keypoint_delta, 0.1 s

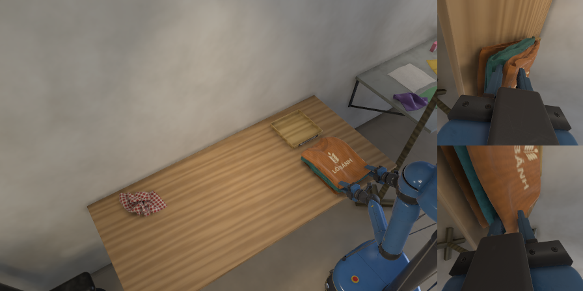R 851 1857 1334, -47 46 75, -25 -89 39, 31. L 671 1859 1220, -47 46 75, -25 -89 39, 31. Base. Camera 2741, -2 77 64, 100 3 0

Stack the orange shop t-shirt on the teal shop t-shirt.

R501498498502504498500497502 L501498498499495501502503498 B500500500
